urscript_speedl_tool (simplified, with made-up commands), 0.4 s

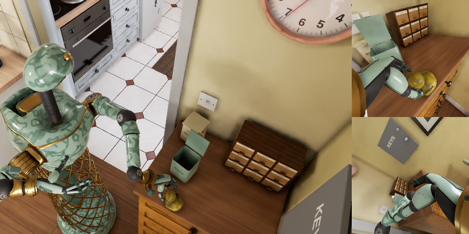R -215 815 396, 64 -5 76, 74 27 -61, 81, tips 13 -10 103, 18 89 104, 3 90 105. L 95 1076 441, 35 85 -38, -72 -1 -70, 36, tips 13 -6 104, 13 -73 105, 5 -37 62. Camera 1145, 9 79 61, 99 -11 0

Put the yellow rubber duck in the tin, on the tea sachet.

right: speedl(in_tool([0.000, 0.001, -0.001, 0.00, 0.00, 0.00]), a=5)
right: rq_move(0)
right: set_thumb([0.000, 0.000, 0.000])
right: set_index([0.000, 0.000, 0.000])
right: set_middle([0.000, 0.000, 0.000])
left: speedl(in_tool([-0.004, -0.001, 0.023, 0.00, 0.00, 0.00]), a=5)
left: rq_move(141)
left: set_thumb([0.000, 0.000, 0.000])
left: set_index([0.000, 0.000, 0.000])
left: set_middle([0.000, 0.000, 0.000])
